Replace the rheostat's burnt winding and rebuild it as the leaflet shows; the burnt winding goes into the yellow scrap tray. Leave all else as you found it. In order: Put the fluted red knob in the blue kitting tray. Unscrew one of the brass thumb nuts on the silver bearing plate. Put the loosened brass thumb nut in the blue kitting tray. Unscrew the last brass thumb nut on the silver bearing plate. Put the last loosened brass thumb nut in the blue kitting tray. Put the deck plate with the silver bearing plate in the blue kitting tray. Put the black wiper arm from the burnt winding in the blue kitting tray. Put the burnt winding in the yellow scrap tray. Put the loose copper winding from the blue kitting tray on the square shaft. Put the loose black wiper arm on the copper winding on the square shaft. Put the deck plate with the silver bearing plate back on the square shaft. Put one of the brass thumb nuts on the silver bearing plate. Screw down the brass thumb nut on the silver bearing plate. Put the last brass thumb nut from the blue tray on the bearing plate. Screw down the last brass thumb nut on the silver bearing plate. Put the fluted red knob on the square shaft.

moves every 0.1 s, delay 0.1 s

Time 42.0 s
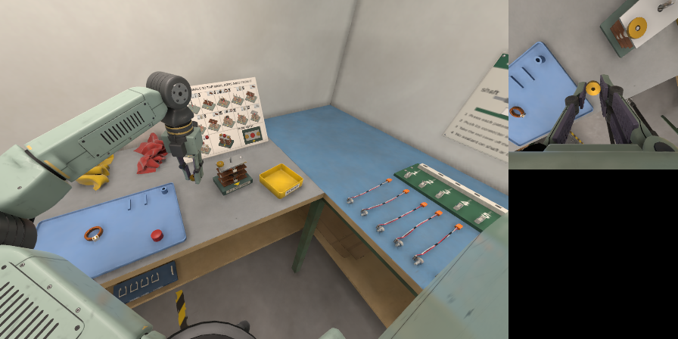C541 R451598357500600500598500479022e407556280

R472519475500553500500e487510466
R472518475500552500500e487517467
R472520475499552500500e490511467
R474520477499549500500e493507469
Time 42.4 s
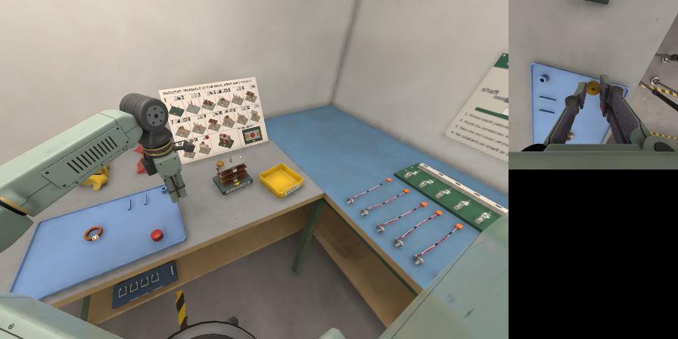C541 R439606347500600501557501418022e401560266

R481522482500538500500
R486527488500526500500
R493528494500513501500
R498524498500505501500
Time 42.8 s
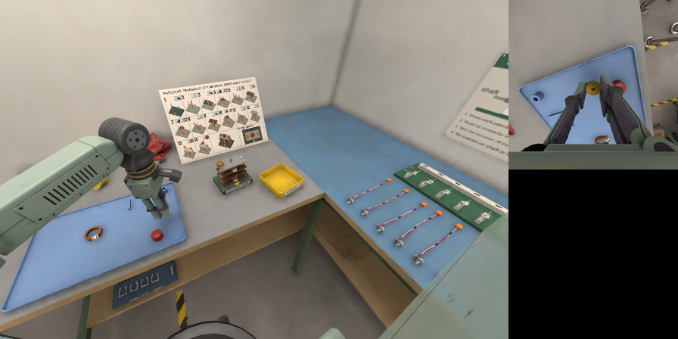C541 R430615340500600500504500400022e398566256

R500518500500501500500
R500511500500500500515
R500505500500500500510
hold
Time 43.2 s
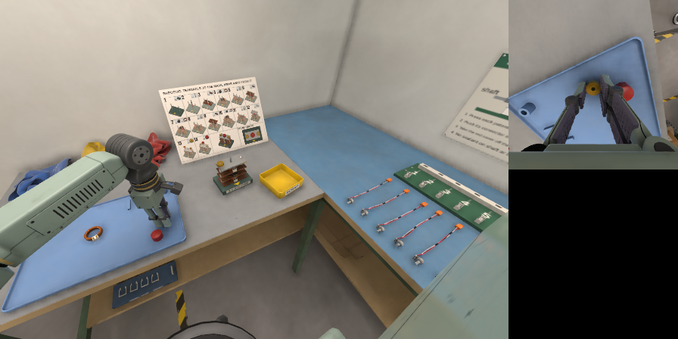C541 R429623339500600500500500400023e398570255

hold
hold
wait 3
R500501501
hold
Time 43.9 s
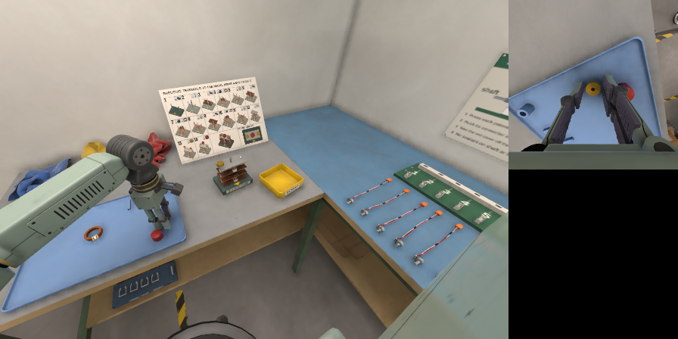C541 R429624339500600500500500400033e398570255

hold
hold
R500493500
R501485501
R503475503500504500500
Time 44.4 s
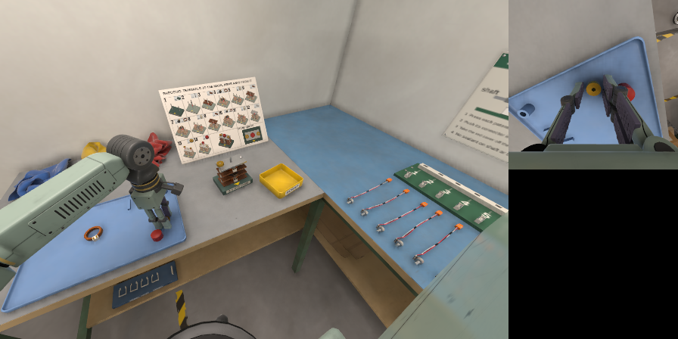C541 R429623339500600500500500400033e398570255

R507469507500510500500
R517469517500524500500
R528472527500537500500e510480537
R533474533499545500500e514476542
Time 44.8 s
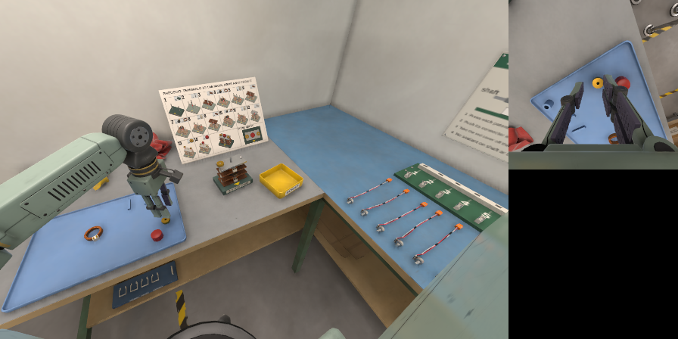C541 R433611343500600501483501401033e399564260

R535473535500548500500e517481546
R536473535500549500500
R536473535500549500500e521490546
R536473536500550500500e526481542
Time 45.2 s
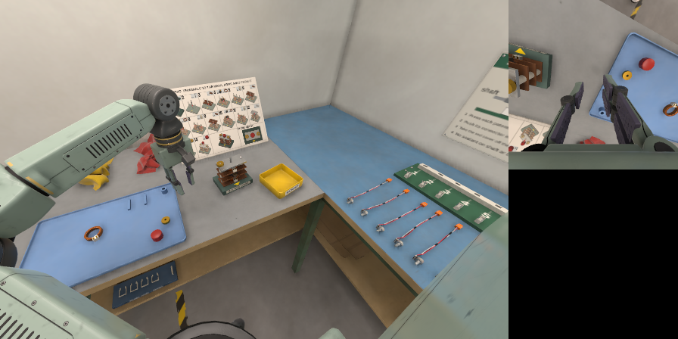C541 R447600356500600500426500433033e406557278

R535475535501548500504e527483538
R533477533501546500500e528491539
R532481531501544500500e527497537
R524493524501534500500
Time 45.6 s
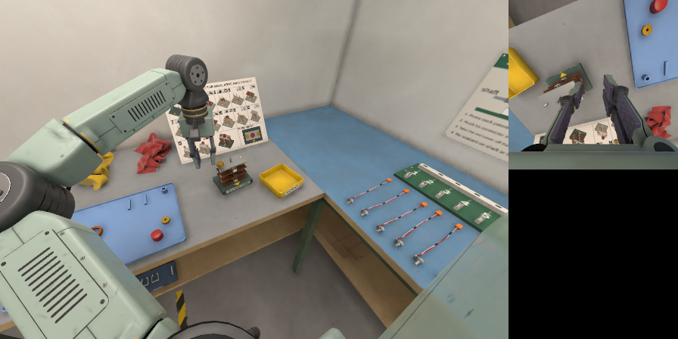C541 R462590371500600499400500496036e418551296

R515504515501522500497
R507512507500511500500
R503514503
R500510501
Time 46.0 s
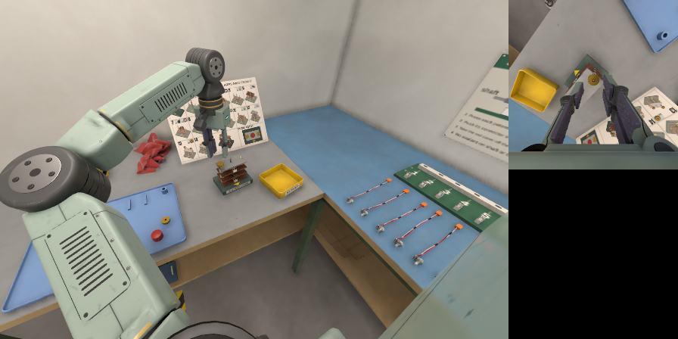C541 R470590378500600500405500532034e424553304

hold
hold
R500500499
R500501499
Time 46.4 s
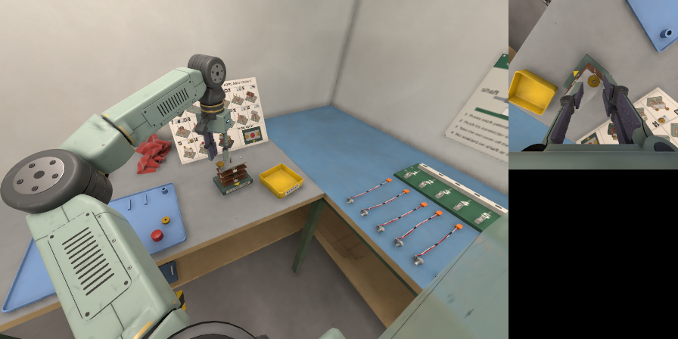C541 R470592378500600500405500532034e423554304

R500505500
R500509500
R500514500
R500516500501500500500
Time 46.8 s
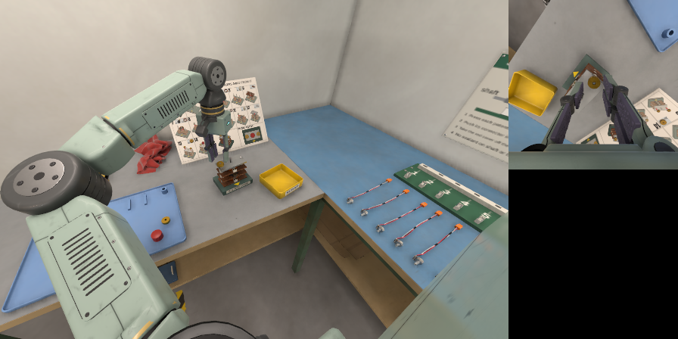C541 R470594378500600500405500532034e423555304

R500515500
R499510500
R500504500
hold
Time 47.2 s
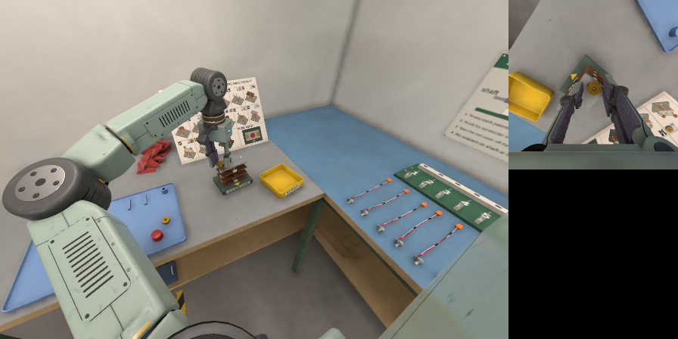C541 R470600378500600500405500532034e422558304

hold
R500500500500500500476
hold
hold
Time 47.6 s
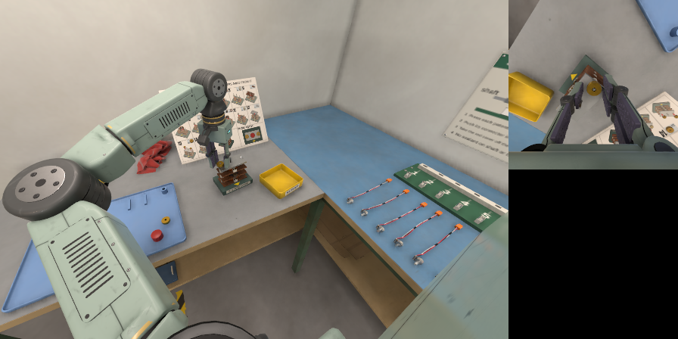C541 R470600378500600500405500532032e421558304

hold
hold
hold
hold
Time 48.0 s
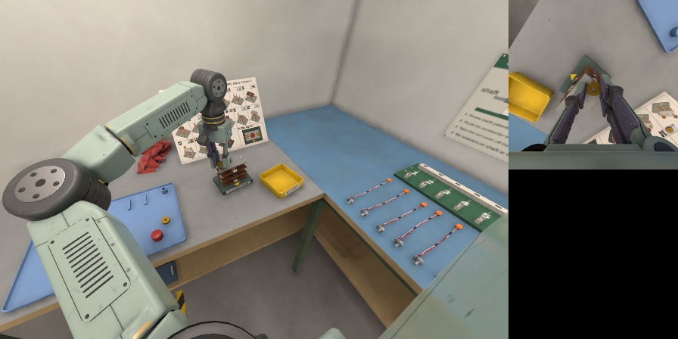C541 R470600378500600500405500532023e421558304

hold
hold
hold
R500500500500482500500
R501500501500463500500
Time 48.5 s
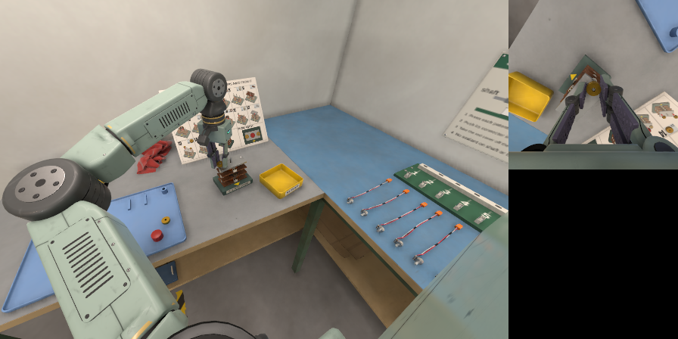C541 R470600378500600500405500532022e421558304

R500500501500449500500
R500500501500442500500
R500500501500437500500
R500500501500436500500
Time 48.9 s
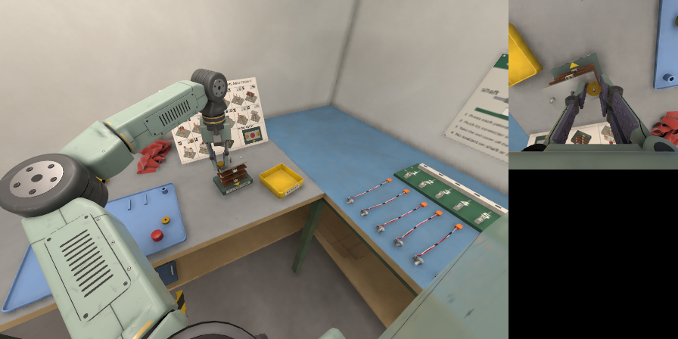C541 R470600378500600500405500468022e422555303

R499500501500438500500
R499500500501437500500
R499500500501438500500
R499500500500437500500
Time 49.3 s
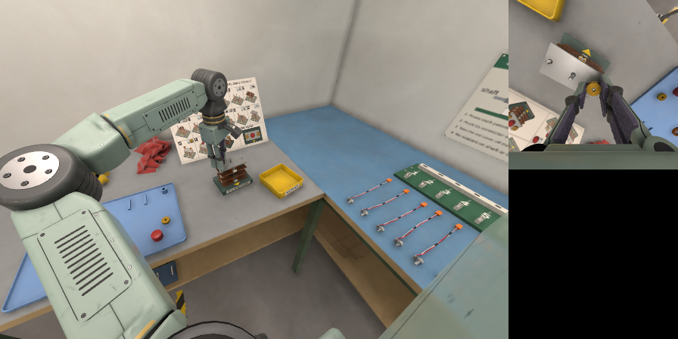C541 R470600378500600500466500406022e423550302

R499500500500437500500e501496498
R499500500500438500500
R499500499500437500500e499502500
R499500499500438500500e498501499
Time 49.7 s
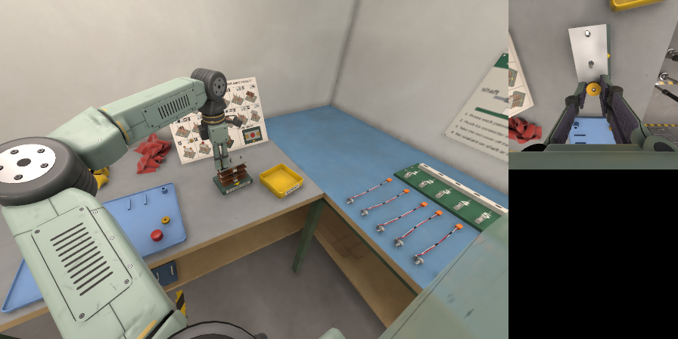C541 R470600378500600500553500415022e424547301

R499500499500436500500e498502499
R500500499500437500500e499502500
R500500498500438500500
R500500498500438500500e499501499
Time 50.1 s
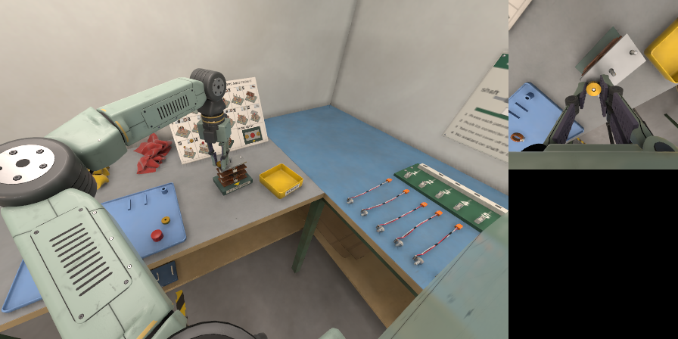C541 R469600378500600500599500488022e424547301

R500500498500437500500e499501500
R501500499500437500500e500500500
R501500499500438500500e500501501
R501500499500437500500
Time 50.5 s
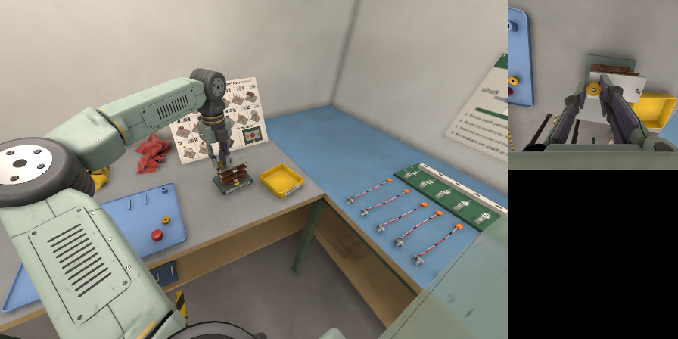C541 R469600378500600500572500570022e423547300

R501500499500438499500e499503501
R501500499500437499500
R501500499500445499500e501497499
R501500500500454500500
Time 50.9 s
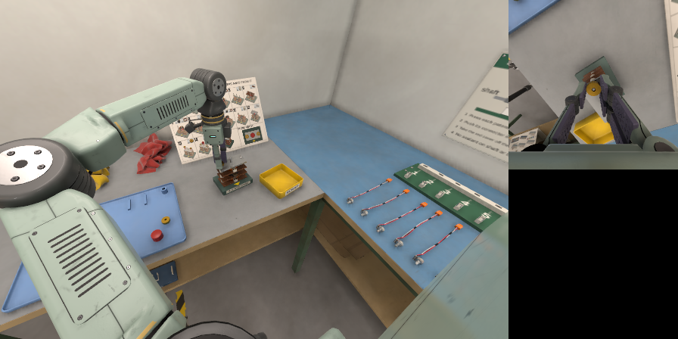C541 R469600378500600500490500599022e424547300

R501500500500473500500
R501500500500489500500
hold
hold
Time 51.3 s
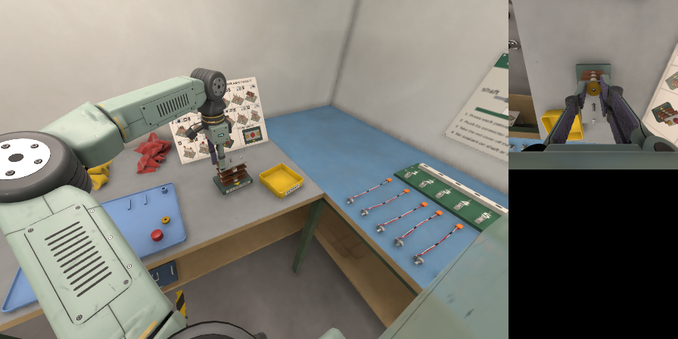C541 R470600378500600500448500586022e424544300

R500500500500518500514
R500500500500537500509
R500500500500552500500
R500500500500559500500
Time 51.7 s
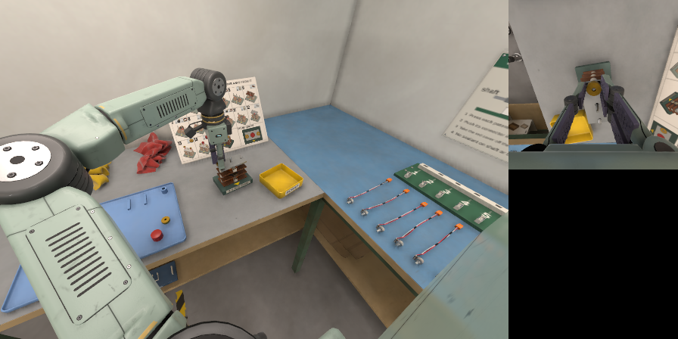C541 R470600378500600500470500595028e424546300

R500500500500563500500
R500500500500563500500
R499500500500562500500
R499500501500563501500
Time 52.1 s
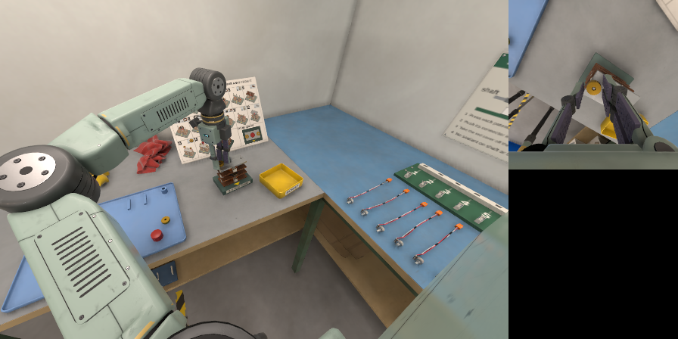C541 R470599378501600500554500584031e422551302

R500500501500562501500e498514504
R500501500500563500500
R500501500500563500500e500505503
R500500501500562500500e501497500
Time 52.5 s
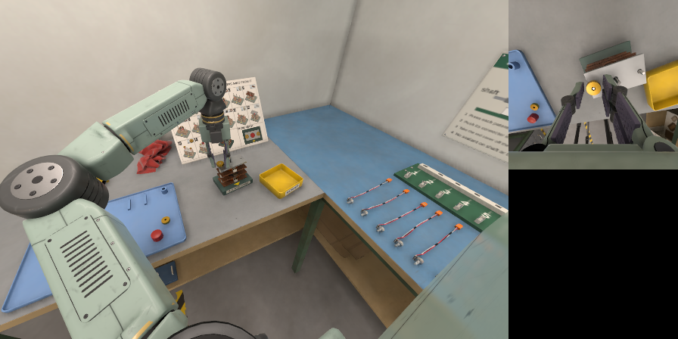C541 R469600378500600500599500510031e422557303

R501499501500563500500
R500500500500562500500
R500501500500563500500e501499501
R501500500500562500500e501494499
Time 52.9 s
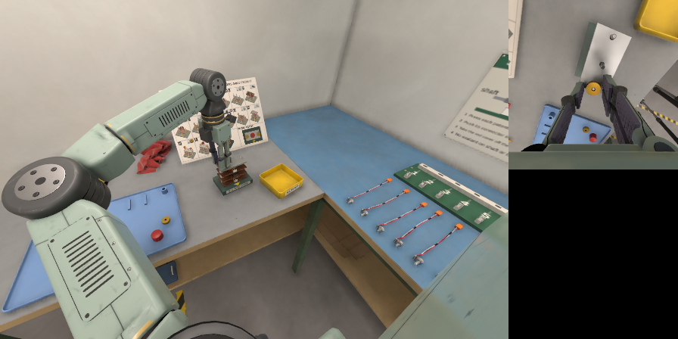C541 R469600378500600500570500429031e422558304

R501499500500563501500
R500500500500563500500
R500501500500563500500e500499499
R500500500500562500500
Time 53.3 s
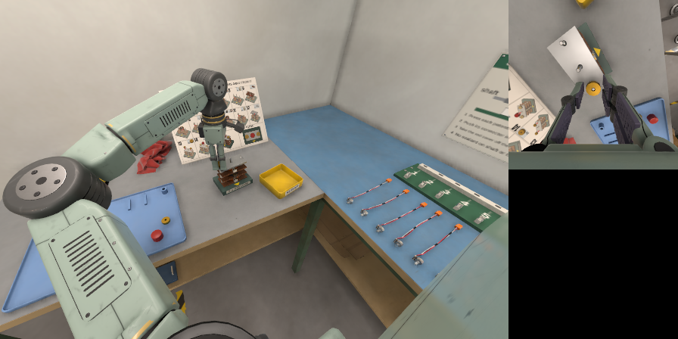C541 R470600378500600500488500401031e422558304

R501499500500562500500
R501500500500564500500e500499500
R500501500500562500500e500493498
R500500499500562500500
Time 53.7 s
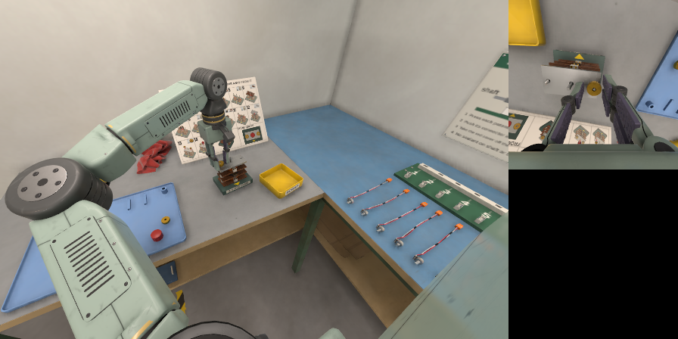C541 R470600378500600500415500447031e422558304

R500500499500556500500
R500500500500544500478
R500500500500510500500
R500500500500475500500
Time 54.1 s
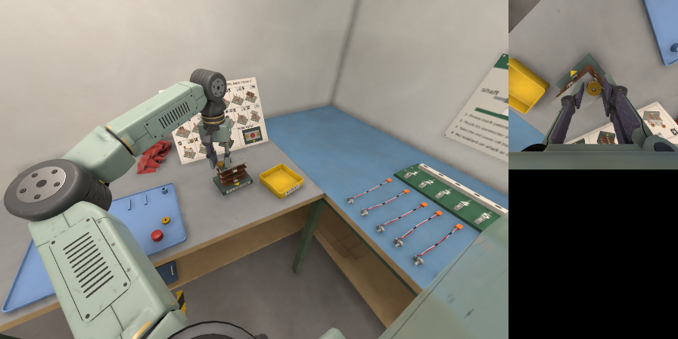C541 R470600378500600500402500522031e421559304

R500500500500451501500
R500500500500442500500
R500500500500439500500
R500500500500437500500
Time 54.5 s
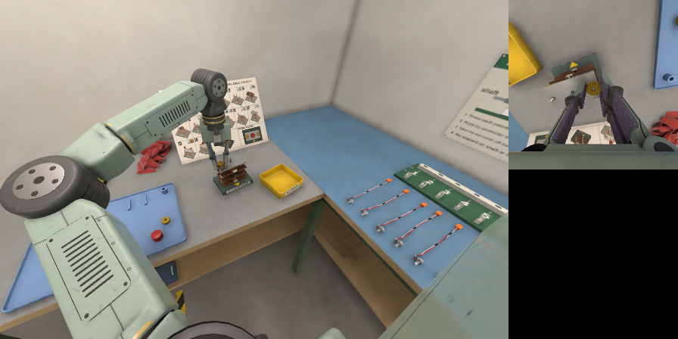C541 R470600378500600501410500457023e422555303

R500500500500437500500
R500500500500438500500
R499500500500437500500
R499500500500437500500
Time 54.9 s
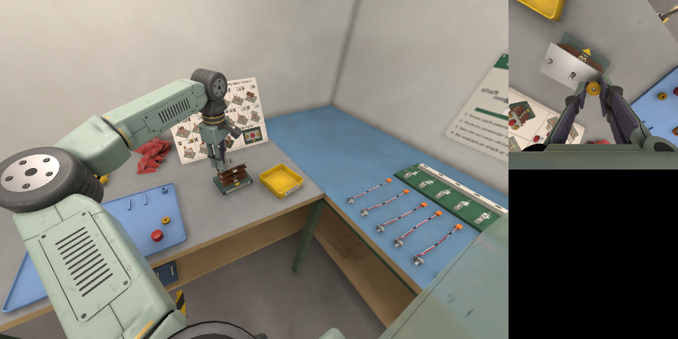C541 R470600378500600500466500406022e423551302

R499500500500437500500
R500500499500437500500e501496498
R500500499500437500500
R500500499500438500500e498503499
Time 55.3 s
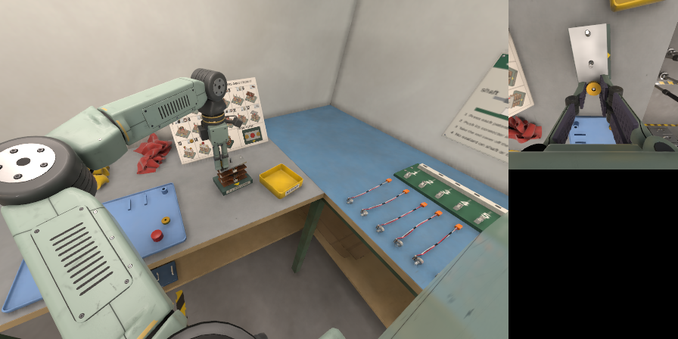C541 R469600378500600500553500415022e424547301

R500500499501437500500
R500500499501438500500e499499498
R500500499500437500500e499502500
R500500499500438500500
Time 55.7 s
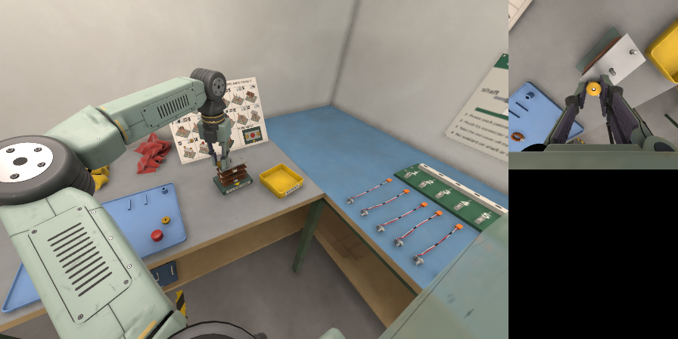C541 R469600378500600500599500489022e424546300

R500500499500438500500e499503501
R500500499500438500500
R501500499500437500500e499502500
R501500499500437500500e499503500
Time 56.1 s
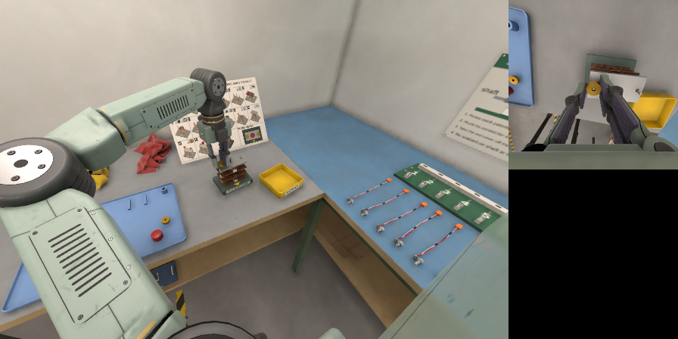C541 R469600378500600500571500570022e424547300

R501500499500438499500
R501500500500439499500e499504501
R501500500500445500500
R500500500500453500500
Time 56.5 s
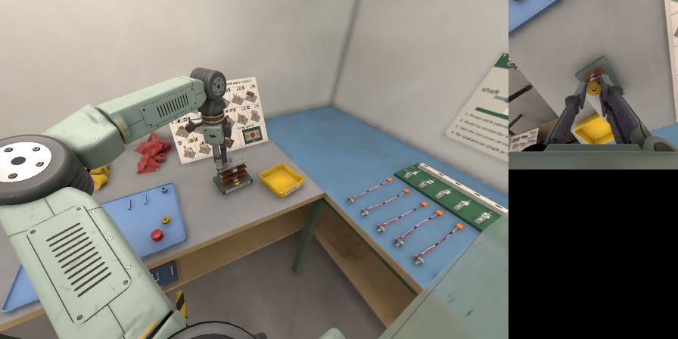C541 R470599378500600500490500600022e424547300

R500500500500471500500
hold
hold
R500500500500500500500
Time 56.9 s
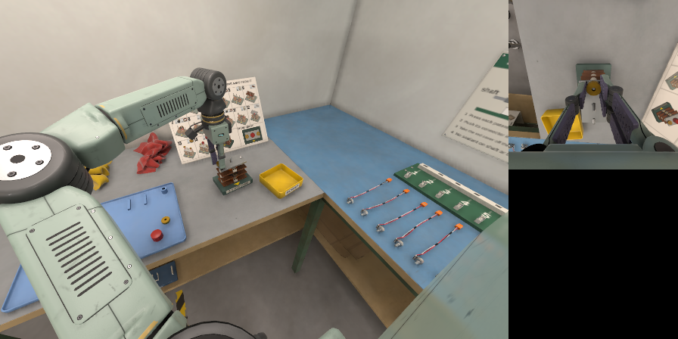C541 R470599378500600500448500586022e424545300

R500500500500503500515e498504501
R500500500500518500509e497508502
R500500499500536500500
R500500499500551500500
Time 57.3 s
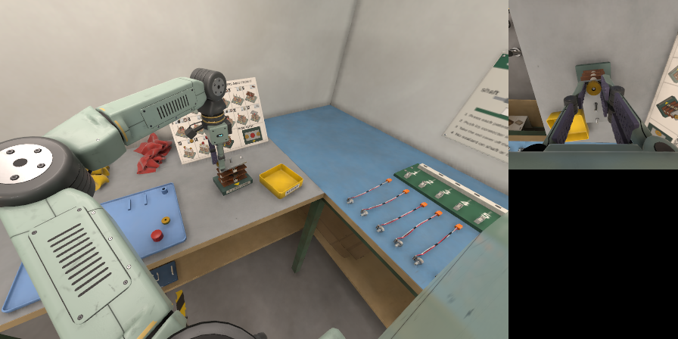C541 R470600378500600500463500593029e424547300

R500500500500559500500
R499500501500562500500
R499500501500563500500
R500500500500562500500
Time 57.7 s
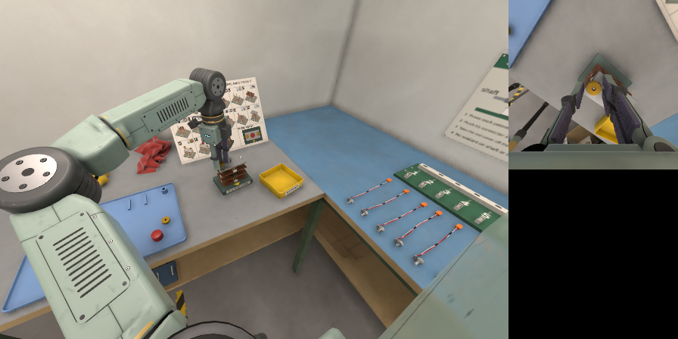C541 R469600378501600500545500590031e422552302

R500500500500562500500
R500501500500562501500
R500500501500562501500
R500500501500562500500e501500501
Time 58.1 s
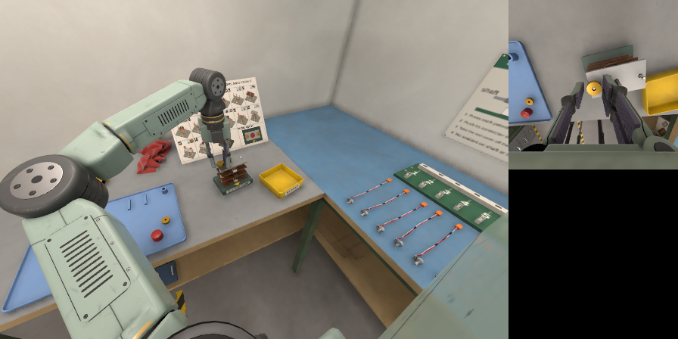C541 R469600378500600500598500522031e422556303

R500500501500563500500
R500500500500563500500
R501500500500563500500e500501501
R501500500500563500500e500495498
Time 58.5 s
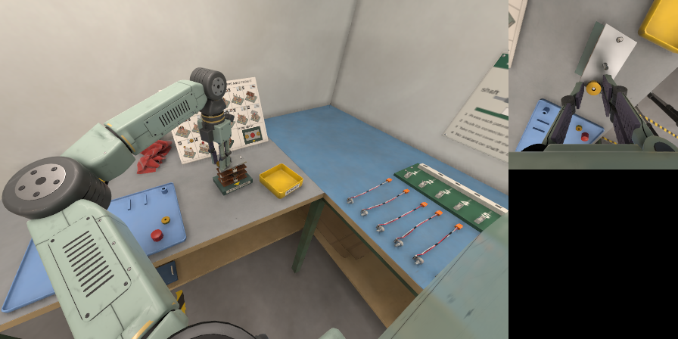C541 R469600378500600500578500438031e422557304

R500499500500563500500
R500500500500562500500
R500501501500562500500e500498499
R501500500500563500500
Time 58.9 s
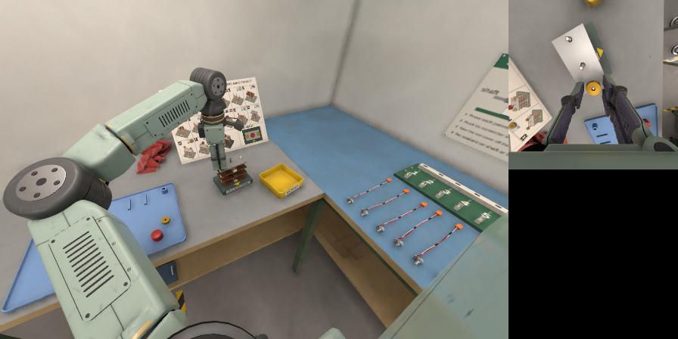C541 R470600378500600500500500400031e422558304

R500499499500563500500
R500501500500562500500e500501501
R500501500500562501500e501493499
R501500499500562501500
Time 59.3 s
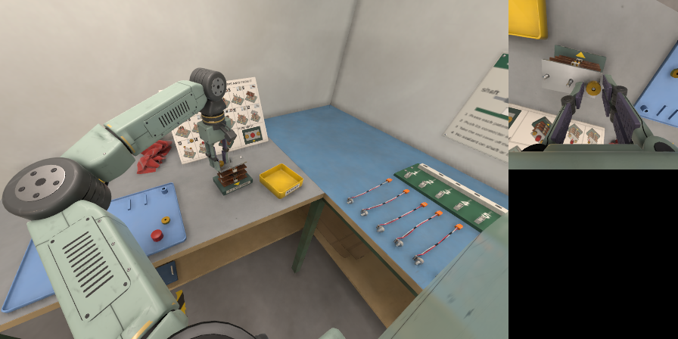C541 R470600378500600500422500438031e422558304

R501499499500562500500
R500500500499556500500
R500500500500544500478
R500500500500511500500
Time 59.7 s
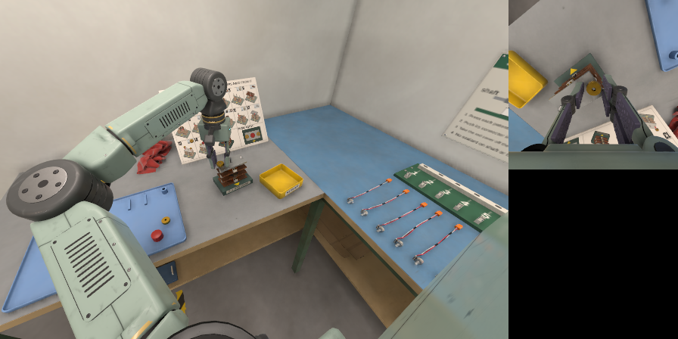C541 R470600378500600500401500515031e422559304

R500500500500475500500
R500500500500451500500
R500500500500441500500
R500500500500439500500
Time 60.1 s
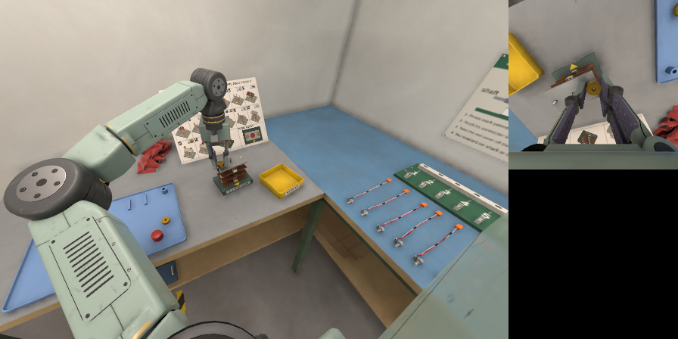C541 R470600378500600500403500477023e422558304

R500500500500438500500
R500500500500437500500
R500500500500438500500
R500500500500437500500
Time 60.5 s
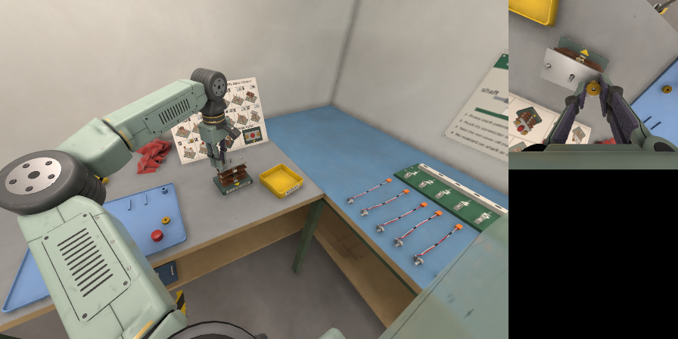C541 R470600378500600500456500410022e422554303

R500500500500438500500
R499500500500437500500
R499500500500438500500e502491496
R499500499500436500500e500496497
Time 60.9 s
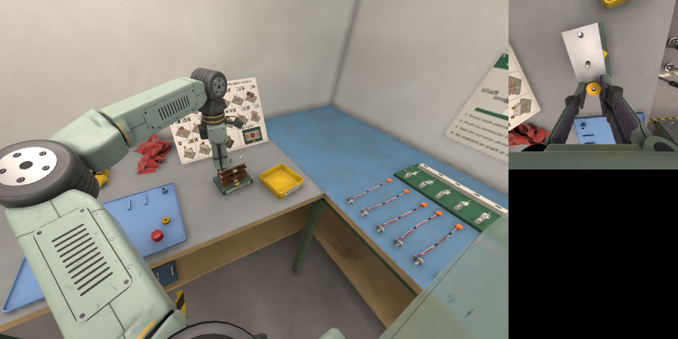C541 R469600378500600500543500410022e424549301

R500500499500437500500
R500500499500437500500e499501499
R500500499500438500500
R500500499500437500500e499501499
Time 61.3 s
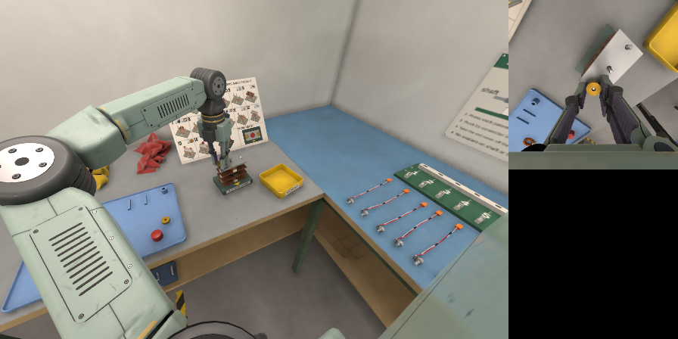C541 R469599378500600500597500477022e424546301

R500500499500437500500e498502500
R500500499500437500500e499501500
R500500499500436500500e498503500
R500500499500438500500
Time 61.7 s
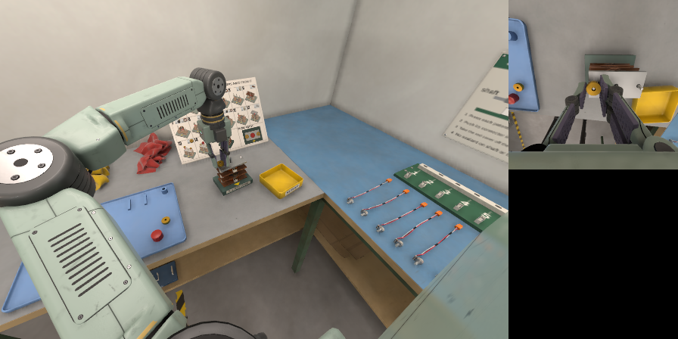C541 R469599378500600500578500562022e424547301

R501500499500438500500e500501500
R501500499500438500500e499503500
R501500499500439500500
R501500499500445500500
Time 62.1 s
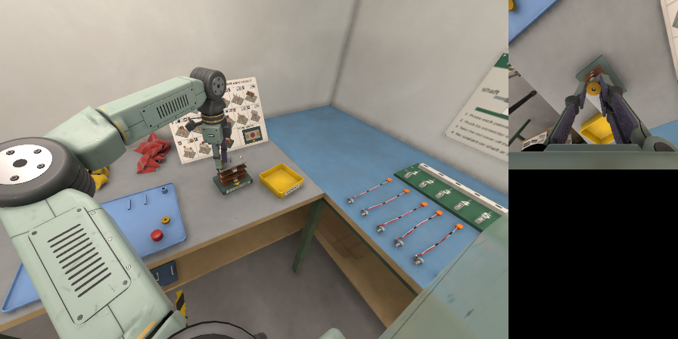C541 R470599378500600500501500600022e424547300

R500500500500453500500
R500500500500472500500
R500500500500490500500
hold
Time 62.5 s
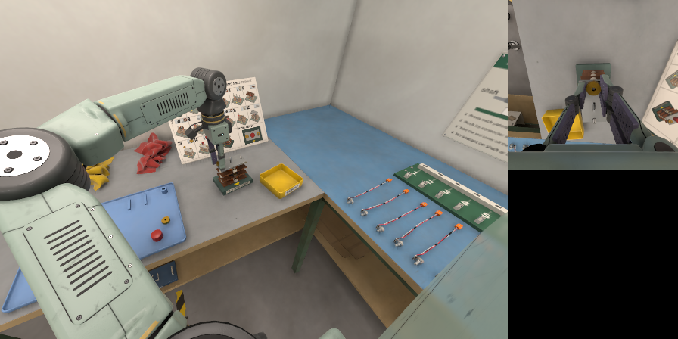C541 R470599378500600500449500586022e425543299

hold
R500500499500518500515
R500500499500537500509
R500500500500552500500
